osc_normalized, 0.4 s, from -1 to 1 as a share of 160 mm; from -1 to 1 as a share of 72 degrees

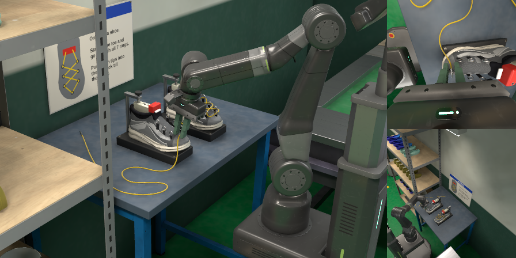R 383 108 98, 21 0 -98, 98 1 21, 14. Base. Camera -530 1361 859, 51 -74 -44, -82 -58 3

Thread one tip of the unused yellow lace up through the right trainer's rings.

[-0.023, -0.033, 0.089, 0.041, -0.007, 0.007, 0.74, 0.000, 0.000, 0.000]
